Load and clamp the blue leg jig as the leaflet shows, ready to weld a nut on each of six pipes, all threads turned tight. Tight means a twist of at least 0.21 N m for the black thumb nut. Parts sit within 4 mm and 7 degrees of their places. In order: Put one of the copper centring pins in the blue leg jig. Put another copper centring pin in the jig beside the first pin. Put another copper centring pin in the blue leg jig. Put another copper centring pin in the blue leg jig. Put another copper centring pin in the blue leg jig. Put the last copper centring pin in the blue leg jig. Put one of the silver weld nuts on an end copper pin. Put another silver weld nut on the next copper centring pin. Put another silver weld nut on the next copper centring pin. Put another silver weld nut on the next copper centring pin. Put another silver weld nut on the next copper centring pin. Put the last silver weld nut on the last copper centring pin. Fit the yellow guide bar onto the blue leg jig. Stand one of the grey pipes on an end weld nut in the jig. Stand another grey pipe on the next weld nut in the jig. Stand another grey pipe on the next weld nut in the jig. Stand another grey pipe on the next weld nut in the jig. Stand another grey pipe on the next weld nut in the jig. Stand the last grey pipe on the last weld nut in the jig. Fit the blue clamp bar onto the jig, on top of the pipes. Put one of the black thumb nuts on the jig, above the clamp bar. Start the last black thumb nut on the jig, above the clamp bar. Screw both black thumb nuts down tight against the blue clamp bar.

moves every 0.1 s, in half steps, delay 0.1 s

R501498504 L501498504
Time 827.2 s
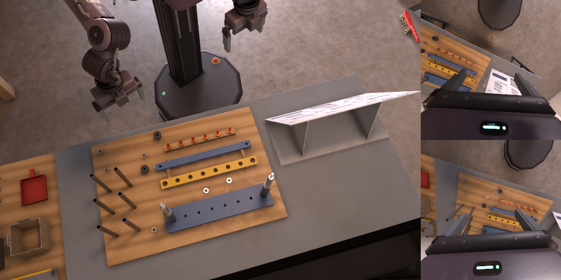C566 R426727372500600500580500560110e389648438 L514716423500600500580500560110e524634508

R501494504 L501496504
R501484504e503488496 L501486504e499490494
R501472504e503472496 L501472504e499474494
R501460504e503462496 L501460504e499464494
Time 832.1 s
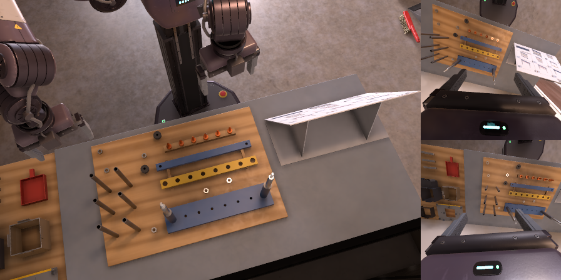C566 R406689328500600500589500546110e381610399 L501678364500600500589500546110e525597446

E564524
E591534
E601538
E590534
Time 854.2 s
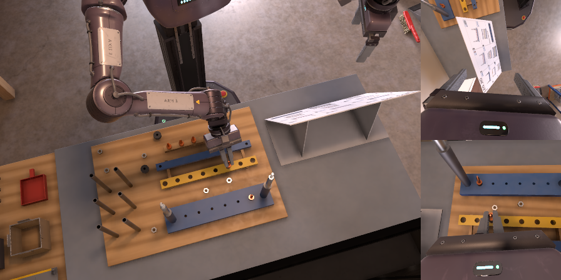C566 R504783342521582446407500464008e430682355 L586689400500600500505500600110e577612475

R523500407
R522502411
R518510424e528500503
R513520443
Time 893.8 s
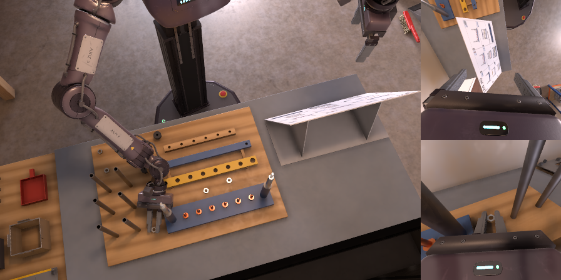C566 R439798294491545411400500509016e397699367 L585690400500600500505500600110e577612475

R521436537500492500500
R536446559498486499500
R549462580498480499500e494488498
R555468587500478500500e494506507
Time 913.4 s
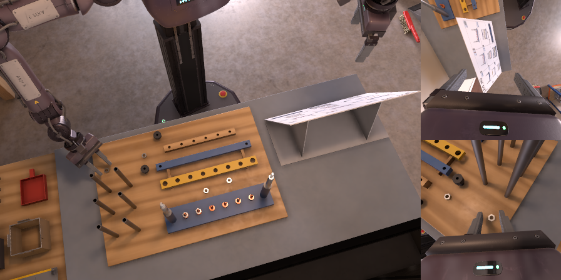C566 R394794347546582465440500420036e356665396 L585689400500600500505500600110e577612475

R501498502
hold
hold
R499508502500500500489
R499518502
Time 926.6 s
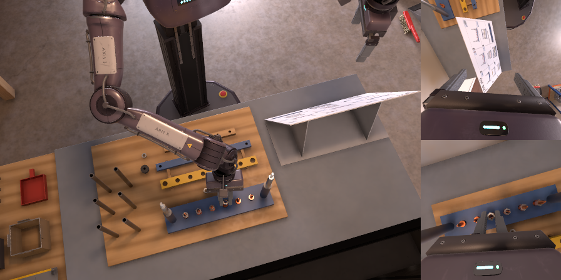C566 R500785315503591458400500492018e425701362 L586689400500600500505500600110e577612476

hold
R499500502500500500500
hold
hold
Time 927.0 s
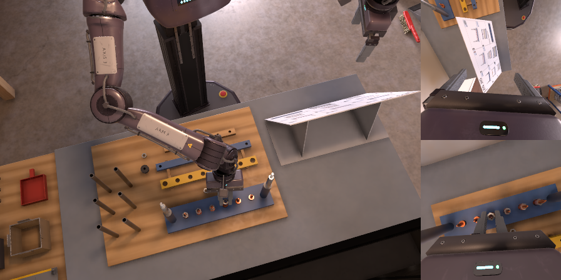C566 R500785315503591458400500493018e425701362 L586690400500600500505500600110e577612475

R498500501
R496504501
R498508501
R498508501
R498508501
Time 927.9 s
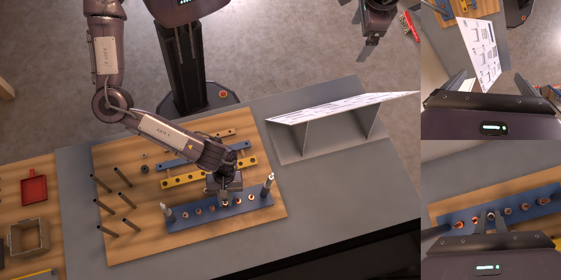C566 R499789315503591458400500493018e426702363 L586689400500600500505500600110e577612475

R499508502
R499508502
R497508503
R497508503
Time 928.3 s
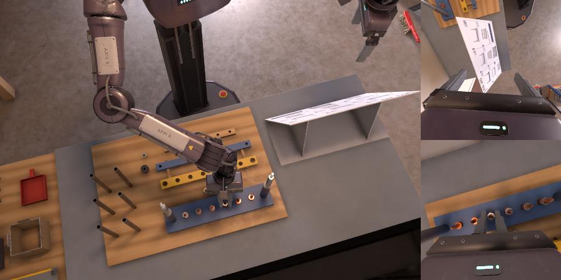C566 R499791315503591458400500493018e426703363 L586689400500600500505500600110e577612475

R498508501
R499508502
R499508502
R498506501
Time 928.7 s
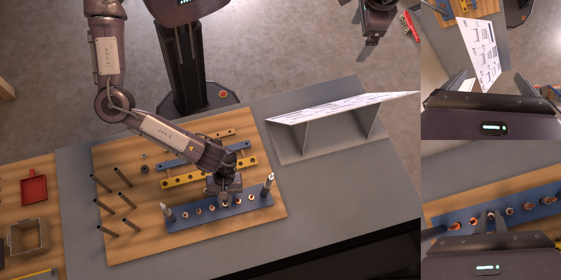C566 R500793315503591458400500493018e427703363 L586689400500600500505500600110e577612475

R498504501500500500510
R498500501500500500507
hold
hold
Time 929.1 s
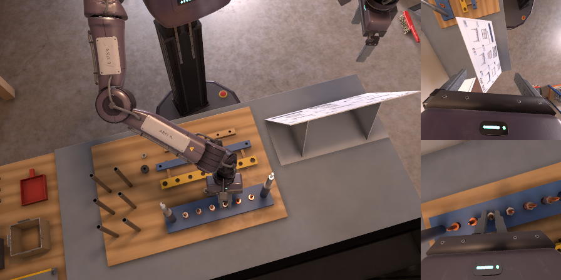C566 R499794315503591458400500493017e427703364 L586689400500600500505500600110e577612475

hold
hold
hold
hold
R498484501
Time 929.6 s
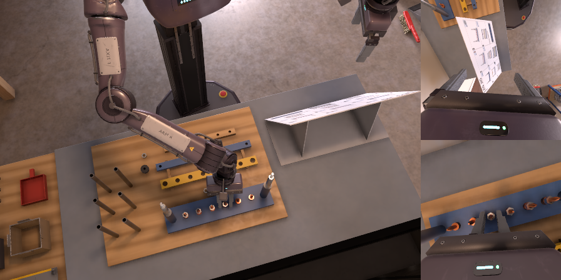C566 R499794315503591458400500493025e427703364 L586690400500600500505500600110e577612475

R495470503500498500511
R487456511496492499500
R476454520492484498500
R466474526490474499500
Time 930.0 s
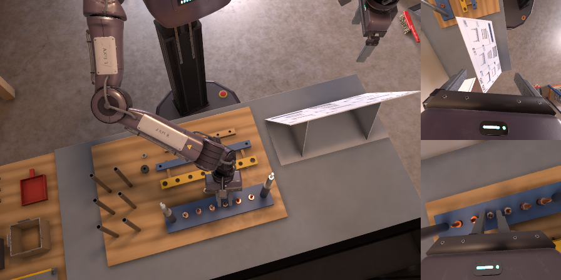C566 R498787316505590456401500488029e419701362 L586690400500600500505500600110e577612476

R458502532488468499500
R455514536488466497500
R457514538489466495500
R460518535489468493500
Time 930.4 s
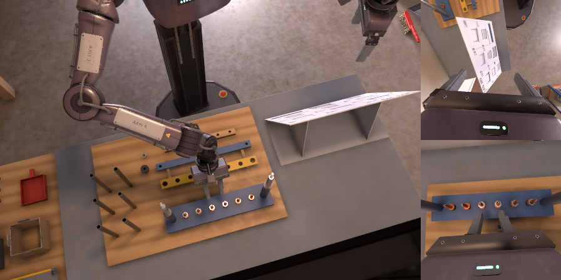C566 R489787324518585451406500465036e402696363 L585689400500600500505500600110e577612475

R465524530491472494500
R479528517495484497500
R494528507
R501518502498498499500
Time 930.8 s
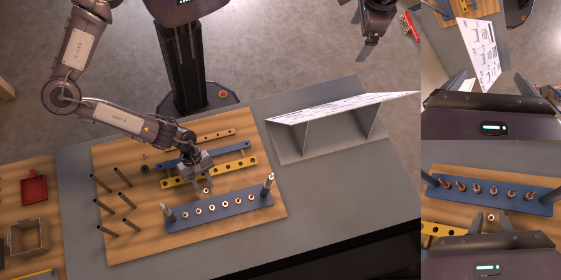C566 R483792328529582451413500450036e395695365 L585689400500600500505500600110e577612475

hold
hold
hold
R500508500500500500491
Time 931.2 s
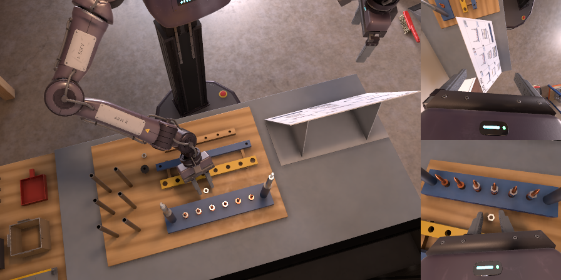C566 R483794328529582450414500449036e395695365 L586690400500600500505500600110e577612475

R502520499
R502526501
R499524502
R498516501
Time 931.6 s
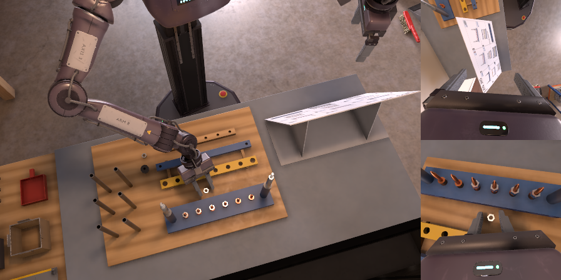C566 R484798328529582450414500449035e397697365 L585689400500600500505500600110e577612475

R499508502
R499502502
hold
hold
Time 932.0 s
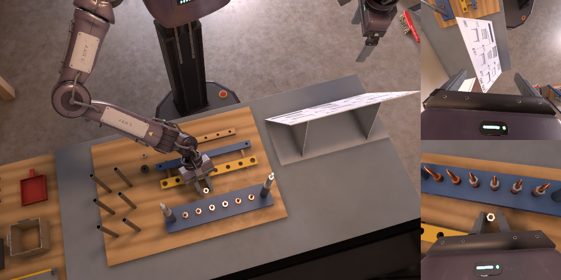C566 R483801328529582450414500449027e398698366 L586689400500600500505500600110e577612475

R499498502500500500473
hold
hold
hold
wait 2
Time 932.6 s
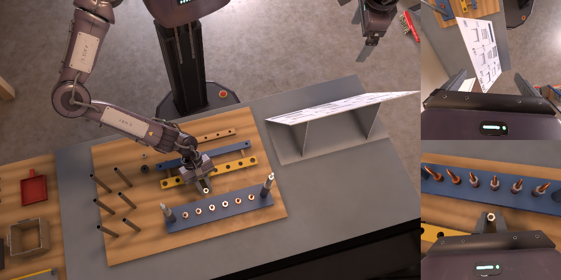C566 R484800328529582450414500449018e398698366 L586689400500600500505500600110e577612475

hold
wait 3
R499486502
R502468501500502500500
R514448493500510500500
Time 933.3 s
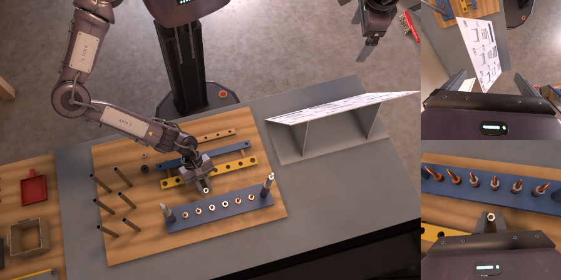C566 R484798328529582450414500449018e397697365 L586689400500600500505500600110e577612475

R530436487500516500500e522492487
R553444481500524500500e554506484
R569458475500534500500
R576466473500538500500
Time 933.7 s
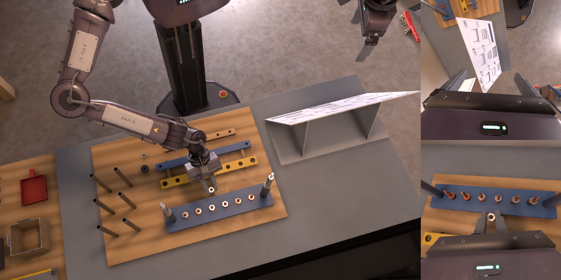C566 R492787324522582447407500463018e407698363 L585689400500600500505500600110e577612475

R573470474499536502500
R564480478499532502500
R550490483500526500500
R527506493501514498500
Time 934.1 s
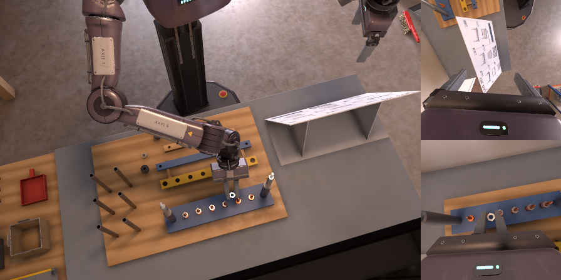C566 R508782318506582443401500489018e428705365 L586690400500600500505500600110e577612475

R506518500
R496514501
R496504501500500500500
R498500499
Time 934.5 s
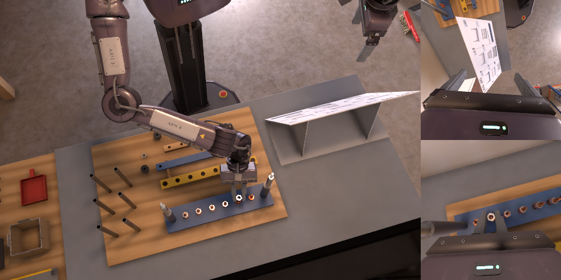C566 R510784318505582443400500492018e430706365 L586689400500600500505500600110e577612476

hold
hold
hold
hold
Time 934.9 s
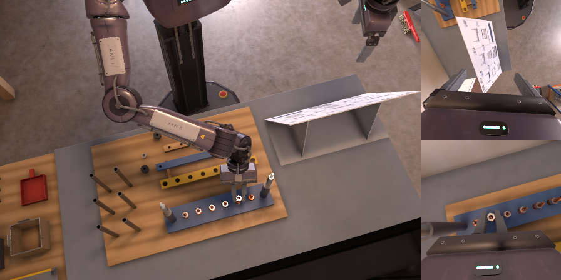C566 R511785318504582443400500493018e431706365 L586690400500600500505500600110e577612475

R495502503
R497506503
R497508503
R498508501
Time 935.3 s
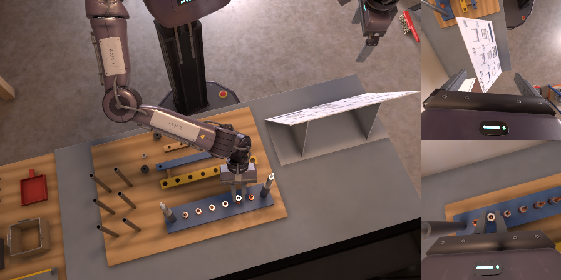C566 R511786318504582443400500493018e431706365 L586689400500600500505500600110e577612475

R498510501
R498510501
R498510501
R498508501
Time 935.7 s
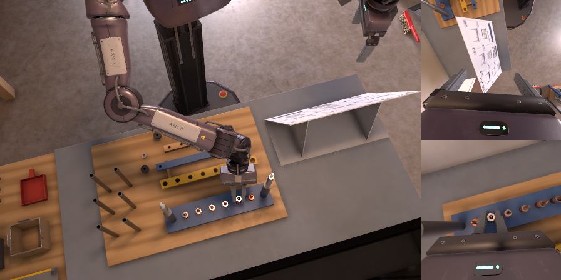C566 R511789318504582443400500493018e431706366 L586690400500600500505500600110e577612475

R498508501
R498510501
R498510501
R498508501
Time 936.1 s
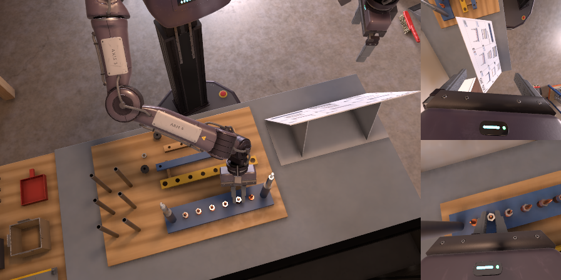C566 R511791318504582443400500493018e432707366 L586690400500600500505500600110e577612475

R498508501
R498508501
R498506501
R498504501500500500510
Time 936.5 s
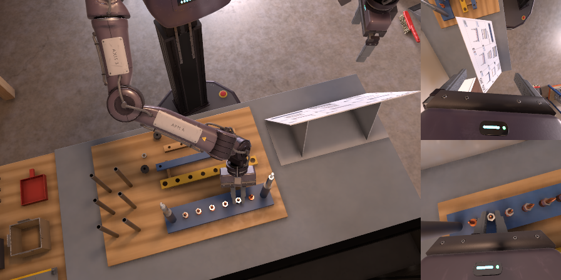C566 R510793318504582443400500493018e433707366 L586690400500600500505500600110e577612475

R498502501500500500507
hold
hold
hold
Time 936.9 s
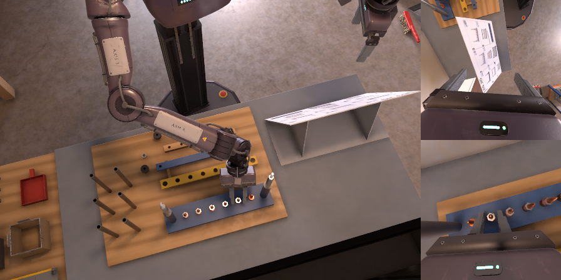C566 R510794318504582443400500493028e433707366 L586690400500600500505500600110e577612475

R498498501
hold
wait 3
R498484501
R495470503498500499511
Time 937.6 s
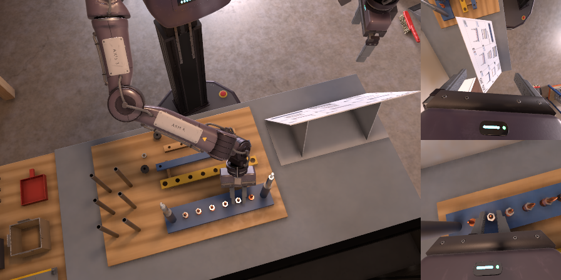C566 R510792318504582443400500493025e432707366 L586690400500600500505500600110e577612475

R478454511498498499500
R457448522500494500500
R433468534500490500500
R414494543500486500500
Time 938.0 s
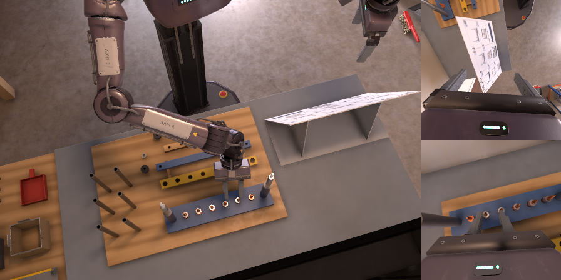C566 R502783322507582443401500488036e420705364 L586690400499600500505500600110e577612476

R406506547502486501500
R406508547502486501500
R406508549500484500500
R406506549500484500500
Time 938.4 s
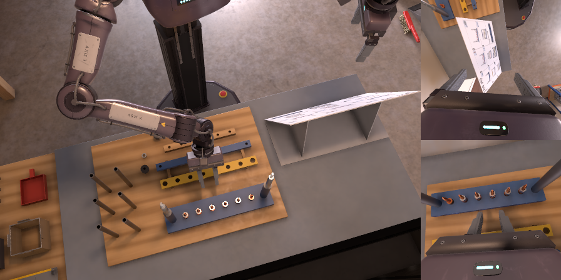C566 R481785333513582444403500476036e397697366 L585689400500600500505500600110e577612475

R408506548500486500500
R408506548500486500500
R408506548500486500500
R408506548500486500500
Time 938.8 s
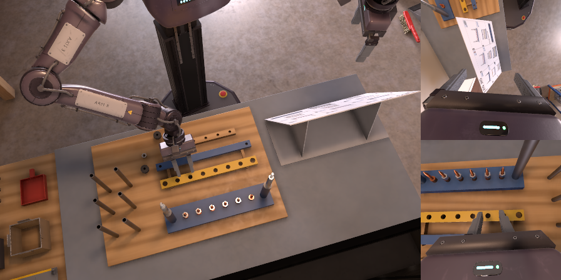C566 R461786343519582446406500466036e378686372 L585689400500600500505500600110e577612475

R408506548500484500500
R408506548499484498500
R408506548499486498500
R410506548500486500500
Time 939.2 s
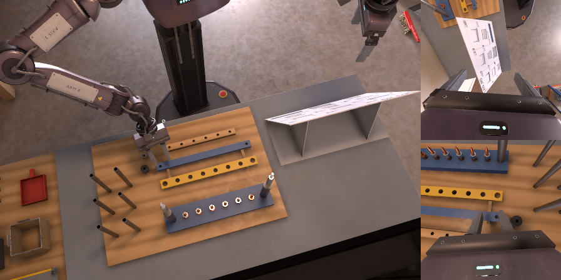C566 R443787353525582449410500457036e367679381 L585689400500600500505500600110e577612475

R420512545500486500500
R432520536498488499500
R461526521
R490526508
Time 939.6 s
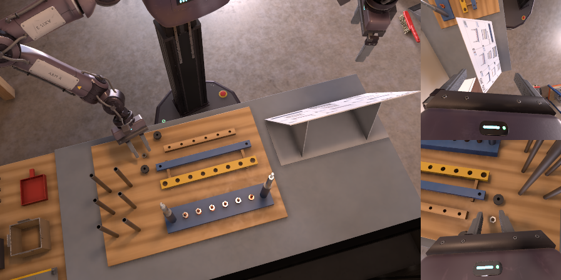C566 R426792361530582451415500448036e360673390 L585689400500600500505500600110e577612475

R500516500
R500504500
hold
hold
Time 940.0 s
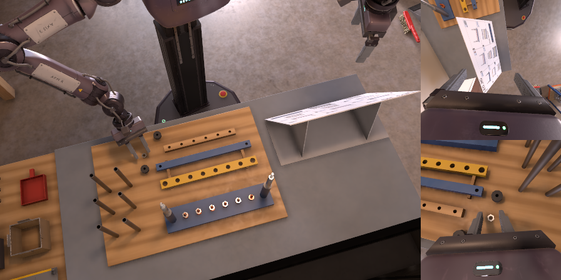C566 R426794361530582451414500448036e361675388 L585690400500600500505500600110e577612475

hold
hold
R501500502
hold
hold
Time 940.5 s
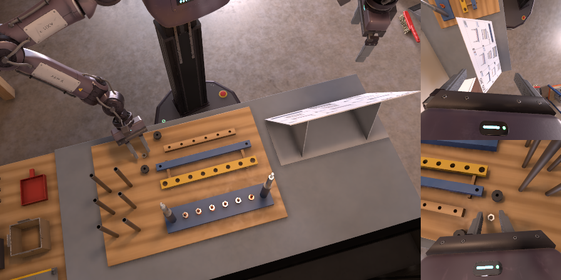C566 R426794361530582451414500448036e361675388 L585689400500600500505500600110e577612475

R499500502
hold
hold
R502508501500500500489
R502518501
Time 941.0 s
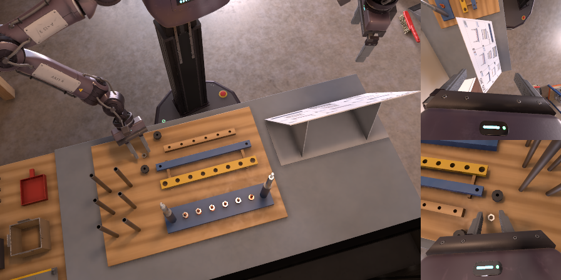C566 R426795361530582451414500448036e361676388 L585689400500600500505500600110e577612475

R502524501
R501524502
R499516502
R499508502
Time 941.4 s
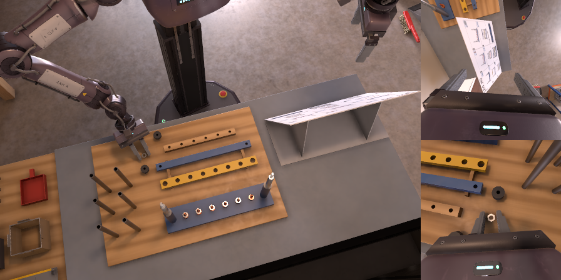C566 R426800361530582451414500448025e364680386 L585689400500600500505500600110e577612475

hold
hold
R499498502500500500475
hold
hold
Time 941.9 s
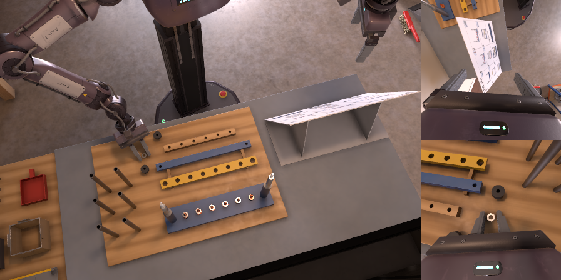C566 R426800361530582451414500448023e364680385 L585689400500600500505500600110e577612475

R501500502
hold
hold
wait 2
R499486502
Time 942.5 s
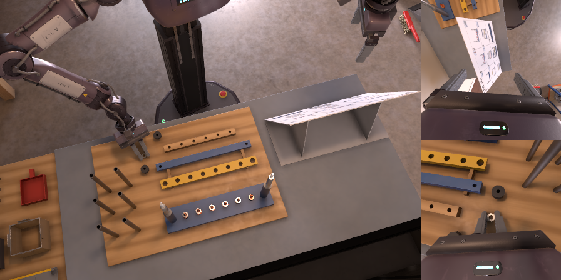C566 R426801361530582451414500448016e364680385 L585689400500600500505500600110e577612475

R504472501500498500500
R521454493500494500500
R541444486500490500500
R564456476500486500500
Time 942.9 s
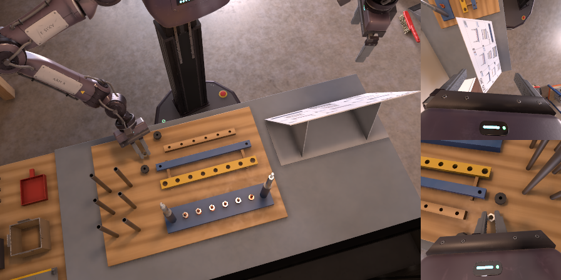C566 R430793360531582452416500446016e362676387 L585689400500600500505500600110e577612475

R586476465500482500500
R595486462500478500500
R595486462500478500500
R595486463500478500500
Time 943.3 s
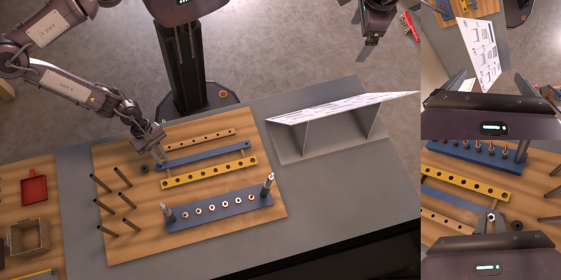C566 R451788351539582458426500432016e367679381 L585690400500600500505500600110e577612475

R594486465500478500500
R594486467500478500500
R594486465500478500500
R595486463500478500500e567516452
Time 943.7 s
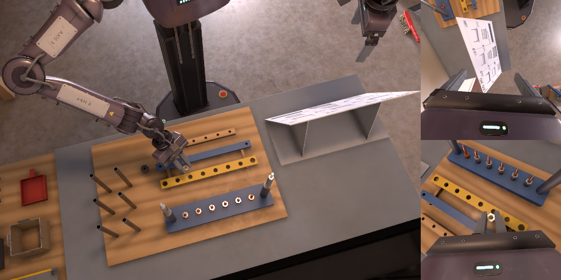C566 R473785342546582465439500421016e378684372 L585689400500600500505500600110e577612475

R595486463500480500500
R592488465500480500500
R592486465500478500500
R593484463500478500500
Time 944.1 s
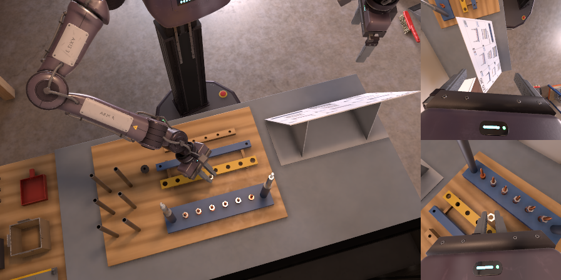C566 R494783334551582473453500412016e394687363 L586690400500600500505500600110e577612475

R592486465500478500500
R590486464498480499500
R588488466498480499500
R578498471500482500500
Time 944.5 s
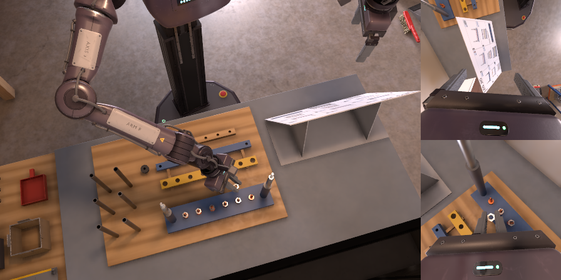C566 R512781326554582481466500406016e407688358 L586689400500600500505500600110e577612475

R560508477500486500500
R532516488
R507518498498498499500
R495512503
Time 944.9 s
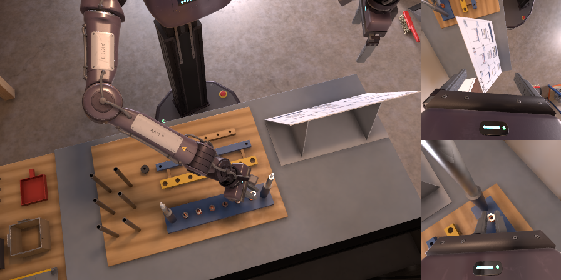C566 R524783322555582486475500403016e423690357 L586690400500600500505500600110e577612476

hold
hold
R498500499
hold
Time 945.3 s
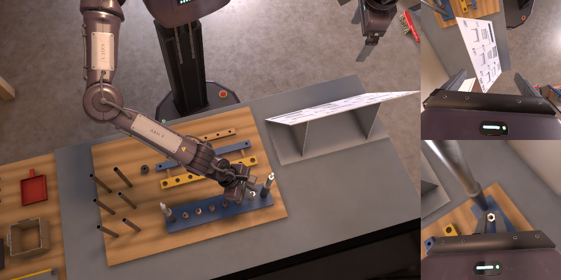C566 R523785322556582485475500403016e423691357 L586689400500600500505500600110e577612475

hold
hold
hold
R497496503
R495496503
